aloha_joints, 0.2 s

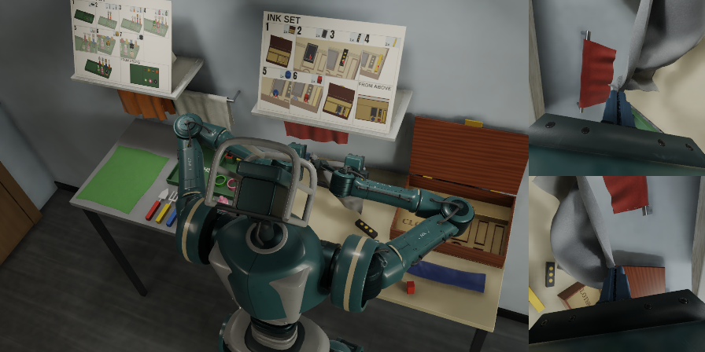R joints 80 36 -75 134 35 -103 -5, 459 -100 286, 81 0 -58, 58 0 81, 2. L joints 108 31 -102 132 47 -89 14, 458 77 285, 81 -1 -59, -59 0 -81, 3. Torso joints 429. Base. Camera -568 -419 1512, 56 36 -75, 39 -91 -15
[1.886, 0.545, -1.777, 2.306, 0.819, -1.557, 0.250, 0.03, 1.404, 0.621, -1.317, 2.346, 0.612, -1.800, -0.087, 0.02, 0.429, 0.000, 0.000, 0.000]

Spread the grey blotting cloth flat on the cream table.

[1.886, 0.544, -1.777, 2.306, 0.818, -1.558, 0.251, 0.04, 1.404, 0.621, -1.318, 2.346, 0.611, -1.800, -0.087, 0.00, 0.429, 0.000, 0.000, 0.000]
